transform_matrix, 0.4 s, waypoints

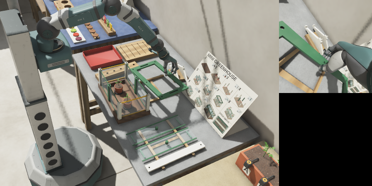R 699 -215 98, -11 -20 -97, 99 -3 -10, 24, tips 13 27 125, 24 65 124, 3 67 123. Base. Camera -181 -1346 1233, 38 63 -68, 88 -47 5
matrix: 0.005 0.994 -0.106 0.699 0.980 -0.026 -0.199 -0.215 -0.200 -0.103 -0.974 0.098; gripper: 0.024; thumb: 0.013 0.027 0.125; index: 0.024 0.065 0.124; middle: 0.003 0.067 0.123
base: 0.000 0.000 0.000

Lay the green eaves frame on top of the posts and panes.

matrix: 0.003 0.993 -0.117 0.700 0.980 -0.026 -0.198 -0.216 -0.200 -0.115 -0.973 0.218; gripper: 0.009; thumb: 0.015 0.057 0.115; index: 0.022 0.051 0.119; middle: 0.004 0.054 0.117
base: 0.000 0.000 0.001
